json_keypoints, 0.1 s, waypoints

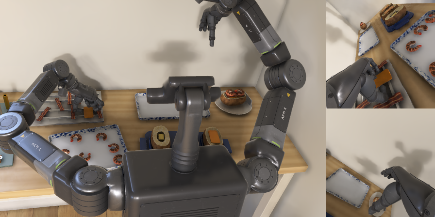R 560 -201 1227, 0 0 -100, 100 0 0, 96, tips 15 -12 123, 21 106 124, 4 106 125, -13 107 122, -28 104 102. L 569 231 876, 0 0 -100, -5 100 0, 28, tips 16 -17 106, 16 -77 107, 6 -44 74, -10 -40 66, -22 -39 60. Base. Camera -430 213 1732, 74 -22 -63, -19 -98 11
{"right": {"points": [560.4, -200.9, 1346.9, 501.9, -201.0, 1227.1, 617.9, -200.9, 1226.7], "thumb": [14.9, -12.0, 123.1], "index": [21.1, 105.6, 124.2], "middle": [3.9, 106.3, 125.3], "ring": [-12.5, 106.7, 121.6], "little": [-28.1, 104.4, 102.2]}, "left": {"points": [569.1, 230.8, 996.5, 567.4, 254.7, 876.5, 569.7, 206.9, 876.5], "thumb": [16.1, -17.4, 106.4], "index": [16.3, -76.7, 107.3], "middle": [6.2, -43.8, 74.2], "ring": [-9.5, -40.1, 66.1], "little": [-21.7, -38.7, 59.8]}, "base": [0.0, 0.0, 0.000]}

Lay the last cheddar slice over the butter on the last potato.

{"right": {"points": [560.0, -201.3, 1346.9, 501.7, -201.4, 1227.0, 617.7, -201.3, 1226.8]}, "left": {"points": [569.3, 230.5, 993.5, 567.7, 253.7, 873.5, 570.0, 207.1, 873.5], "thumb": [15.9, -17.5, 106.1], "middle": [6.2, -43.8, 74.3], "ring": [-9.6, -40.4, 65.3], "little": [-21.5, -38.7, 59.7]}, "base": [-0.6, -0.1, 0.000]}
